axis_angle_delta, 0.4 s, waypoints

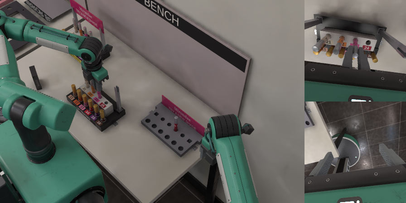R 460 -294 282, 0 0 -100, 0 -100 0, 110. L 421 326 137, 0 0 -100, 7 -100 0, 12. Camera -82 -697 1434, 38 50 -78, 78 -63 -3

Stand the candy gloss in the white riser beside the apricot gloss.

right position: 0.0 0.0 0.0; rotation: 0.69 0.72 -0.03 0.1
left position: 0.0 0.0 -0.3; gripper: 0.0
